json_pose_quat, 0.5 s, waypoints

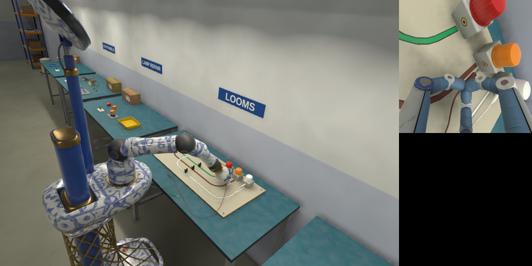R 668 -209 46, 65 1 -76, 39 -86 32, 0, tips 0 -9 133, 5 3 131, -8 6 133. Base. Camera -325 -1015 1022, 59 66 -46, 77 -64 6
{"arm": {"position": [0.668, -0.209, 0.046], "rotation": [0.085, 0.905, 0.249, 0.336], "gripper": 0.000, "thumb": [0.000, -0.009, 0.133], "index": [0.005, 0.003, 0.131], "middle": [-0.008, 0.006, 0.133]}, "base": [0.000, 0.000, 0.000]}

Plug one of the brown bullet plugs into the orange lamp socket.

{"arm": {"position": [0.671, -0.209, 0.045], "rotation": [0.086, 0.904, 0.248, 0.337], "thumb": [0.000, -0.002, 0.128], "index": [0.000, 0.000, 0.127], "middle": [0.001, 0.000, 0.126]}}
